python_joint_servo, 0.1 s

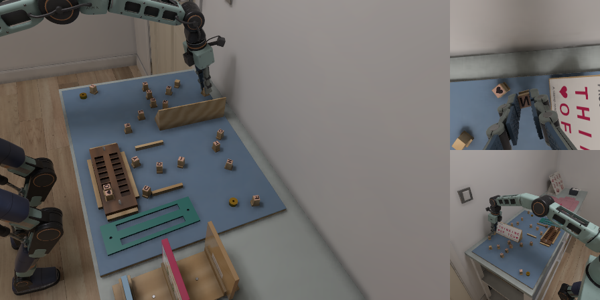R joints 7 68 5 38 -2 60 -16, 789 -58 81, 25 4 -97, 18 -98 1, 17. Torso joints 335. Base. Camera 359 -949 781, 37 59 -72, 90 -43 11
arm.servo_j([0.129, 1.183, 0.095, 0.667, -0.031, 1.045, -0.271])
arm.gripper.move(0.017)
torso.move(0.335)
base.move(0.000, 0.000, 0.000)

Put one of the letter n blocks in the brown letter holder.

arm.servo_j([0.158, 1.067, 0.101, 0.785, -0.023, 1.046, -0.284])
arm.gripper.move(0.011)
